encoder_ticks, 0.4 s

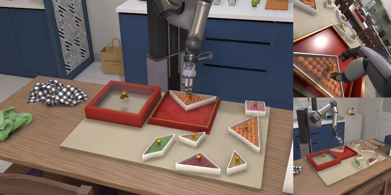R joints 131 -12 -12 135 36 29 24, 381 -269 98, 2 -2 -100, 56 -83 3, 43, tips 13 13 105, 20 69 105, 5 68 105, -9 34 53. Torso joints 800. Base. Camera 1370 -1180 852, -71 48 -51, 59 81 -6
3540,1917,1917,3582,2463,2376,2324,43,13,13,105,20,69,105,5,68,105,-9,34,53,800,0,0,2048

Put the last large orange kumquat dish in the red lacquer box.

3617,1900,1951,3631,2563,2420,2238,43,13,11,105,20,67,106,5,67,106,-9,34,54,801,0,0,2048
